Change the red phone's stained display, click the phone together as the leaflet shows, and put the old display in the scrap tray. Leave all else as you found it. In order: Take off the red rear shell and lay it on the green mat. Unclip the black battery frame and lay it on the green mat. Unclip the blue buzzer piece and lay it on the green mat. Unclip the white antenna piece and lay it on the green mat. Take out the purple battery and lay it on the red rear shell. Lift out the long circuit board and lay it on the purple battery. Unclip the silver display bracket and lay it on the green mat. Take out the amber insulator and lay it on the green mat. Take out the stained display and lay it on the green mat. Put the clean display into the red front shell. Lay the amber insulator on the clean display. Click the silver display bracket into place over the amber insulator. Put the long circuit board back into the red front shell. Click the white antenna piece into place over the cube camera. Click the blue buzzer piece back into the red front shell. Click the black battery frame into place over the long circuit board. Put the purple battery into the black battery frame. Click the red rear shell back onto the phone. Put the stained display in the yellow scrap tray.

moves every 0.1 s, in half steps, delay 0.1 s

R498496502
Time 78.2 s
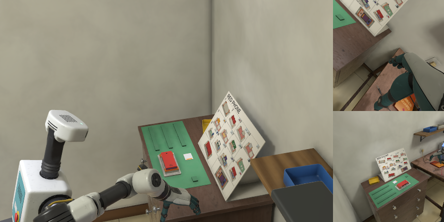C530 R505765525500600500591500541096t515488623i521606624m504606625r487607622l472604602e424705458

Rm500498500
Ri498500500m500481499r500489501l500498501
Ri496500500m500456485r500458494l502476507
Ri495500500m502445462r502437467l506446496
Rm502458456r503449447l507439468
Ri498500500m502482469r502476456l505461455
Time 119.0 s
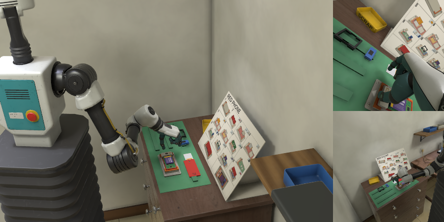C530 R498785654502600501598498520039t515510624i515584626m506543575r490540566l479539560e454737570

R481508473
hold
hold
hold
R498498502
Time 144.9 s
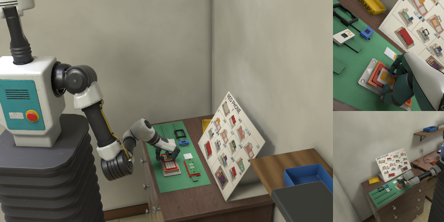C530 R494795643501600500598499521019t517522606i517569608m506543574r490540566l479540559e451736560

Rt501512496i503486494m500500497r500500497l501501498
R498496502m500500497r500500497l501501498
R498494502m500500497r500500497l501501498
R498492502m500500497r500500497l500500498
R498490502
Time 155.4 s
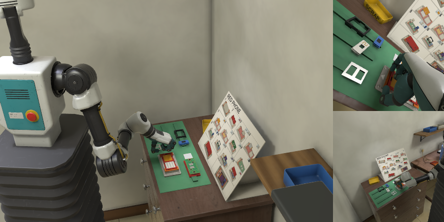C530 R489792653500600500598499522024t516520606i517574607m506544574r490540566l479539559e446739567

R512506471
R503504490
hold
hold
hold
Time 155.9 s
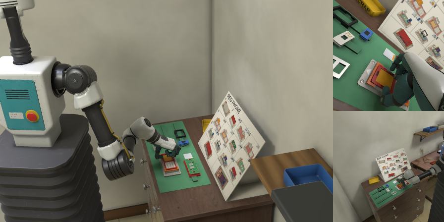C530 R494793643501600500598499521026t516518606i517575608m506544575r490540566l479539560e452735559

R500504502
R500510502500502502500
R500510502
R500506502
hold
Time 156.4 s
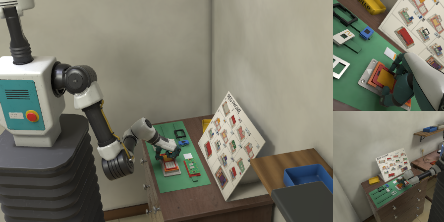C530 R494795643500600500598501520026t516518606i517575608m506544575r490540566l479539560e451735560

R498498502
Rt501506500i500494500
Ri500498500l500500499
Rt500503499i500497499m500500498r500500498l500500498
Rt500502499i501497498m500500497r500500497l501500497
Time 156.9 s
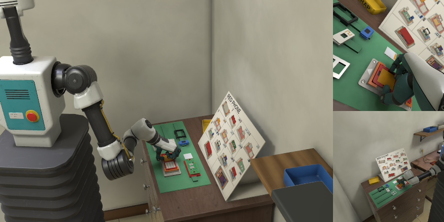C530 R494795643500600500598500520022t517522607i516574608m506544575r490540566l478539560e451736560

Rt500503499i501496499m500500497r500500497
Rt500504499i500496499m500500497r500500497l501501497
Ri500497500m500500497r500500497
Rt500505499i500497500m500500497r500500497l500500498
Rm500500497r500500497l500500498
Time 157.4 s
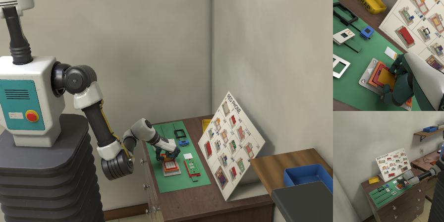C530 R494795643500600500598500520019t517523606i517569606m506544570r490540562l479540556e451736560

Rm500500497l500500498
Rm500500497r500501497l500501498
Rm500500497l500501498
Rm500500497l500501498
Rm500501498r500501499
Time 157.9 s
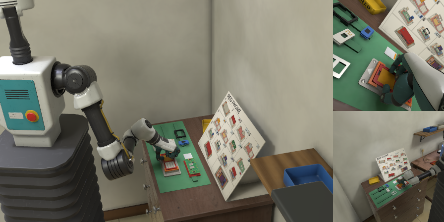C530 R494795643500600500598500520019t517523607i517569607m506544565r490541558l478541552e451736560

hold
R500494502
R500490500m500501499r499501499l500501499
R500486500
R500484502t500505498r499501499
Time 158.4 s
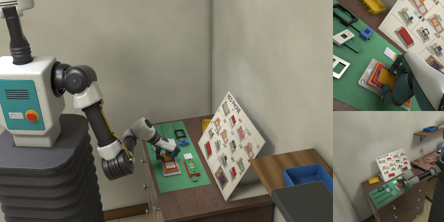C530 R494794643500600500598500520019t517523607i517569607m506545563r490542557l478542551e452735560

R500484502r500501499
R500484502
R498488502t500504499i501496499m500499501r500500501l501499501
Rm500499502
Rr500500502l501499502
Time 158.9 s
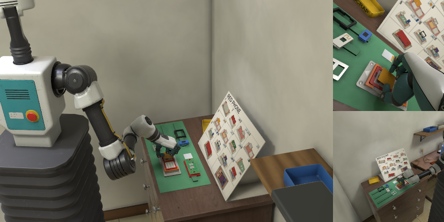C530 R494791643500600500598500520018t517524606i517569607m506545563r490542556l478542551e453734559

hold
R497498504
R494498513m500500501
R488498529500498500500t500503499
R477500555i500497499
R467500578500498498500m500500501l500500501
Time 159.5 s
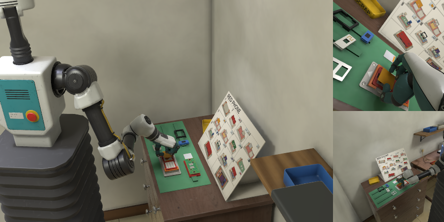C530 R494791644500600500598500520018t517524606i517569608m506545565r490542558l479541553e451736562

R459500597r500499501
R458500603500498498500t500502500m500500501
R456500607m500499501r500499501
R458502603500498498500r500500501l501499501
R464512586m500500501
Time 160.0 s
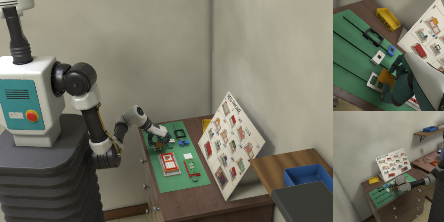C530 R483792670500600500598500522018t517524607i517569608m506544566r490541559l478541553e436744587

R473522565500498500500m500500501
R483526534502498500500
R492524511
R498514498
R500504498
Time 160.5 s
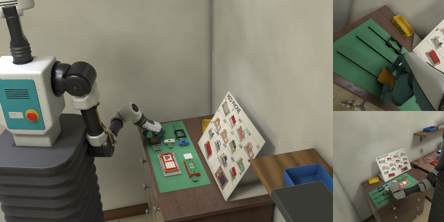C530 R478798685501600500597499523018t517524607i517569608m506544568r490542560l479540554e430743602

hold
Rt500502499
Rt500501500i500499500
Rt500499500i500501500
Rt500496500i500503500
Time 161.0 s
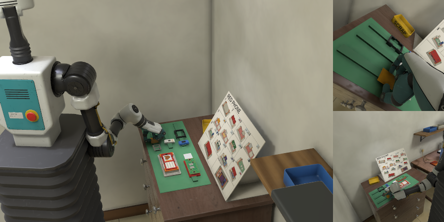C530 R478799685501600500597499523018t517524607i517569607m506544568r490542560l479540554e430743602

Rt499494501i499506500
Rt499492500i499508500m500500503r500500502l500500502
Rt499496500m500500505r500498503l500499504
Ri500503500m500500505r500498503
Rr500499503
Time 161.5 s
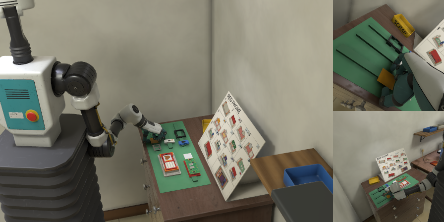C530 R478799684501600500597499523029t516516607i516577608m506544570r490541562l479540556e430743601

Rm500500502l500500502
Rr500500502
R498498500r500500502
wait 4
R498496498
hold
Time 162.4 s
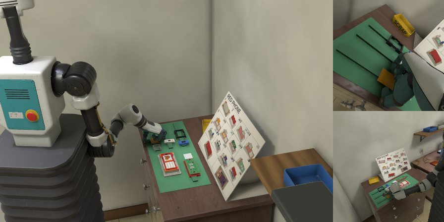C530 R478799684501600501597499523029t516516607i516578608m506544574r490540566l478539560e430743601

hold
hold
R498484498
R499472492t501502500
R508466471t500505499i500497499r500500499l500500499
R520468444t500502500i500499500r500501500l501500500
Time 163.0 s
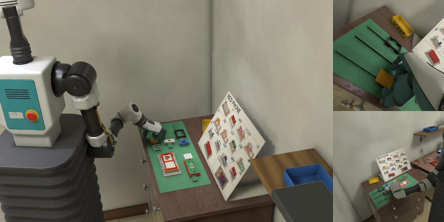C530 R478796684501600501597499523029t516517607i516578608m506544574r490540566l478539560e430743600

R531478419500502500500t500503499i500497499m500500499r500500499l500500499
R537490402t500499500i500500501m500500501r500500501l500500501
R540496396500502500500
R540498396m500500501
R535498404498502500500t500499500
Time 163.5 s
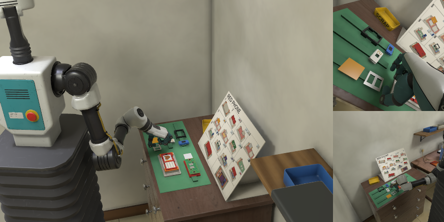C530 R486792662501600501598499522025t516519606i516576608m506544574r490540566l478539560e439743579

R532498413
R522502440500502500500
R512506467500502500500
R504504488
hold
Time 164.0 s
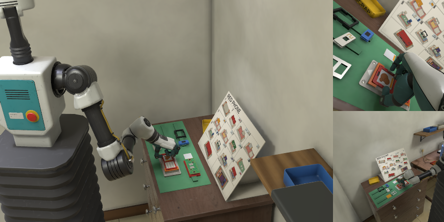C530 R494793644501600501598499521026t516519606i516576608m506544575r490540566l478539560e451735559

hold
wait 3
R500498502
hold
hold
hold
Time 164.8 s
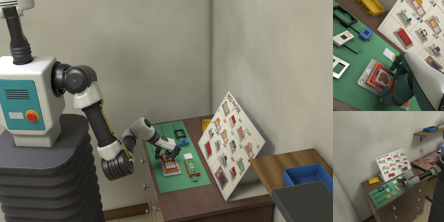C530 R494793643501600500598499520026t516519606i516576608m506544575r490540566l478539560e451735559

R499506504500500502500t500501500i500498499m500500499r500500499l500500499
R499512504t500504499i500495498m500500497r500500497l501500497
R500510502t500501500i500498500m500500499r500500499l501500500
R498504502t500503500i500497500m500500498r500501499l500500499
R498500502t500499501i500501501m500500502r500500502l500500501
Rl500500501
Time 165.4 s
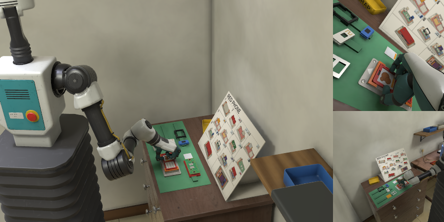C530 R494796643500600500598500520022t516521606i517573607m506544573r490540565l479539559e451735560

Rt501503500i501496501
Rt501505500
hold
Rt500499500i500495500
Rt500501499i500498499m500500499r500500499
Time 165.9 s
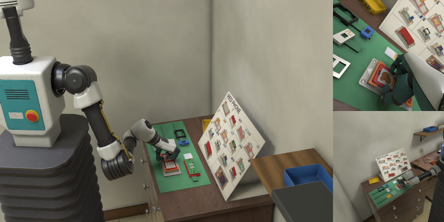C530 R494796643500600501598500520019t517523607i518569608m506544574r490540566l479539560e451735560

Rt500503498i500496498m500500497r500500497l500500498
hold
Rt500504499m500500497r500500497l501500497
Rt500504499i501495499m500500497r500500497
Rm500500497l501501497
Rm500500497r500500497
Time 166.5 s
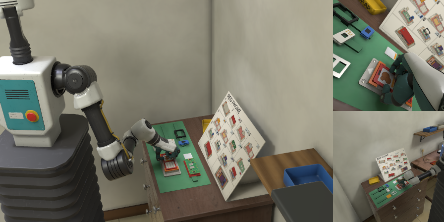C530 R494796643500600501598500520019t517523607i517569607m506544570r491540562l479539557e451736560

hold
R500496502m500500497r500501498l500500498
R500492502
R498488502
R498484502m500501498r499501499l500501499
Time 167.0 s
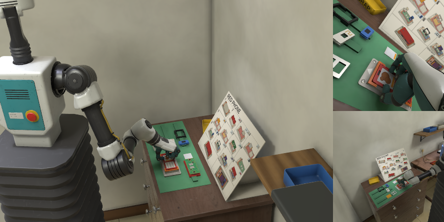C530 R494795643500600500598500520019t517523607i517569608m506544566r491541559l479540554e451735560

R498482502
R500484502
R500490502r500501499
hold
R498496502
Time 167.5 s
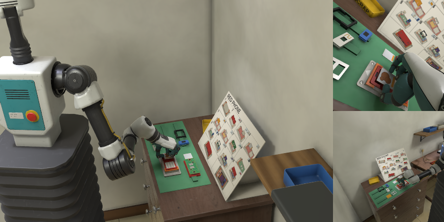C530 R494792643500600500598500520019t517523607i517569608m506545564r490542558l479541553e453735559

hold
R497498504
R494498513
R488498531
R478496558
R469498583
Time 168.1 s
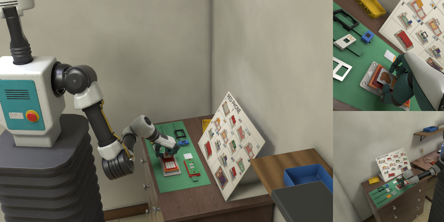C530 R493792646500600501598500520019t517523607i517569608m506545564r490542558l479541553e451736562

R465498600
R462496608
R462496608
R462496606500498498500
R460496608
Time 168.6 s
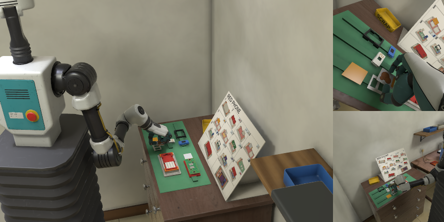C530 R484792671500600500598500520019t517523607i517569608m506545564r490542558l479541553e437743589

R462498604
R468510589
R475524565
R483528536
R494524511
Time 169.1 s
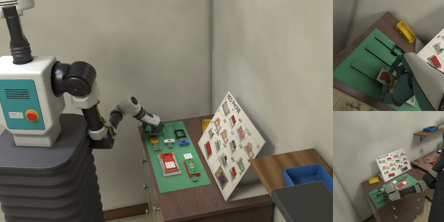C530 R476794694501600500598500521019t517523607i517569608m506545564r490542558l479541553e428740613

R498514498
R498504498t499503499i500496499
R498500498t500501500i500499500
Rt500499500i500501500
Rt500496500i500503500
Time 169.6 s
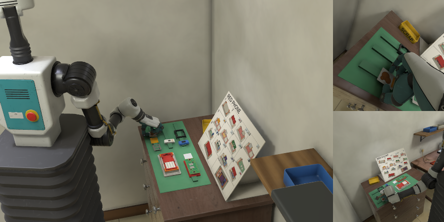C530 R475798698501600500598499521019t517523607i517569608m506545564r490542558l479541553e428739615

Rt499494500i499506500
Ri499507500m500499504r500498503l500499502
Rt499498500i499504500m500499507r500497504l501498503
Rm500499507r500499506l500499505
Rm500500506l500499504
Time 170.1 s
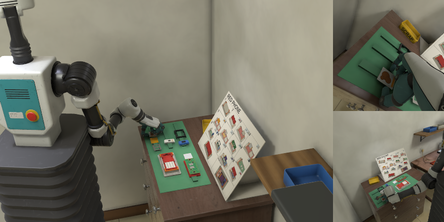C530 R475799698501600500598499521028t516517607i516576608m506544568r490540560l479540554e428739615

Rt500501500r500501503l500500503
Rr500500502
Rm500500501r500500502l500500501
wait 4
R498496498
hold
hold
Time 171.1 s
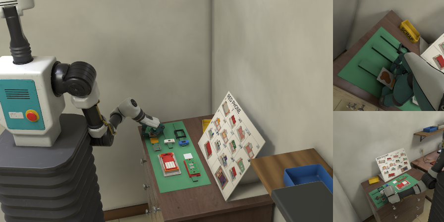C530 R475799697501600500598499521027t516518607i516576608m506544574r490540566l478539559e428739615

hold
R501486496
R505476491
R522474471
R541480449
R558488431
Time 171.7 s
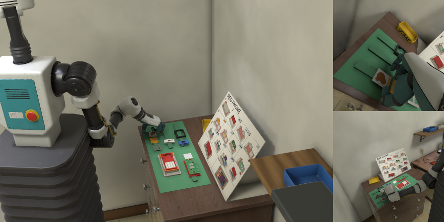C530 R477795695501600500598499521027t516518607i516576608m506544574r490540566l478539559e430740612

R564494426
R569496422
R567496422
R567496420
R567496422
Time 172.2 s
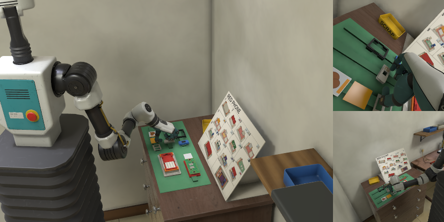C530 R495794675500600500598499521027t516518607i516576608m506544574r490540566l478539559e444742593

R569496422
R567498424498502500500
R562500429
R552504440
R533512462
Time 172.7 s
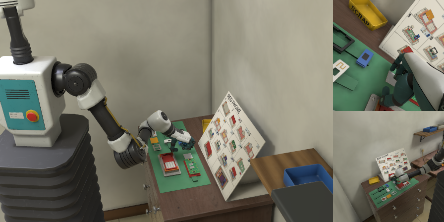C530 R513794655500600500598500521027t516518607i516576608m506544574r490540566l478539559e463734574

R515518482
R501514496
R498504502
hold
hold
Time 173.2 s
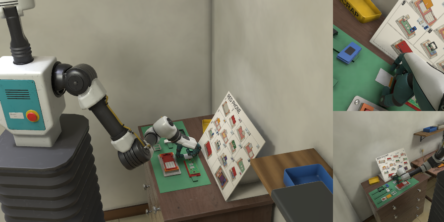C530 R517798650500600500598500521027t516518607i516576608m506544574r490540566l478539559e466731570

hold
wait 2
R499496504
hold
hold
R498498500
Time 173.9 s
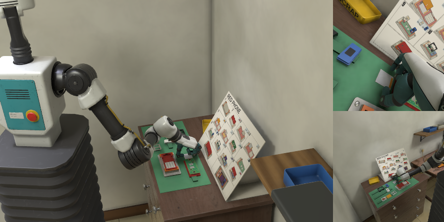C530 R518798650501600500598500520027t516518607i516576608m506544574r490540566l478539559e466731571

hold
R498502500t500498500i500501500
R496506499
R496510501
R498510502
R498506502
hold
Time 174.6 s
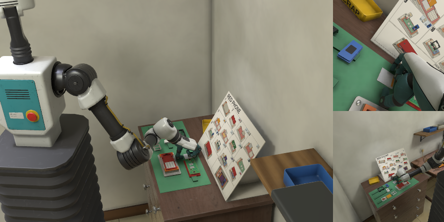C530 R518800650501600500598499520029t516516607i516577608m506544574r490540566l478539559e465732571

Ri500501500
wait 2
Rt502513499i501488500
hold
Rt502510500i501491500
Rt500499499i500500499m500500499r500500499
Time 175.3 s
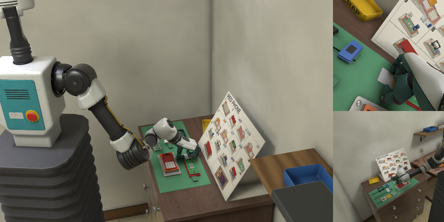C530 R518800650501600500598499521018t517524607i517570608m506544574r490540566l478539559e465732571

R498500500500500500500t500501498i500499498m500500497r500500497l501500497
hold
Rt500503499i500497499m500500497r500500497
R498496502m500500497r500500497l501501498
Rm500500497l500501498
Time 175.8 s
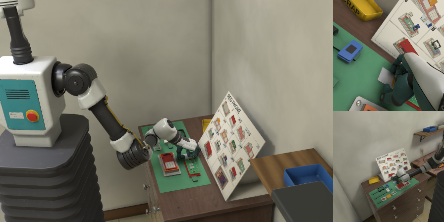C530 R518800650501600500598499521019t517524606i517571607m506544571r490540563l479539557e464732571

Ri500496499m500500497r500500497l500500498
Rt500503499m500500497r500500497l500500498
R498494500m500500497r500501498l500501498
R498492500i500497500m500501498
R498490500t500502500r499502500l500501500
